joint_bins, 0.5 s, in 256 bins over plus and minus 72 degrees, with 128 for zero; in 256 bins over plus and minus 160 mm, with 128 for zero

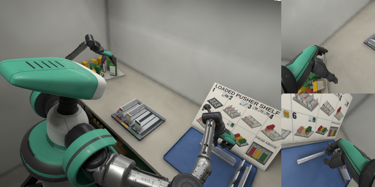R joints 109 67 -91 91 59 -80 67, 604 -434 108, 1 0 -100, 74 -67 1, 16, tips 15 32 124, 23 62 126, 6 63 125, -10 40 66, -21 39 60. L joints 57 74 -9 113 75 -97 24, 481 377 228, 0 0 -100, -100 0 0, 96, tips 15 12 123, 21 -106 124, 4 -106 125, -13 -107 122, -28 -104 102. Torso joints 188. Base. Camera -44 -524 772, 55 58 -60, 75 -65 6

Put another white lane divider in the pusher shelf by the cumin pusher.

128 124 124 105 124 120 145 40 128 128 128 128 128 128 128 128 128 128 128 128 128 128 128 127 128 128 128 128 129 128 255 128 128 128 128 128 128 128 128 128 128 128 128 128 128 128 129 128 128 128
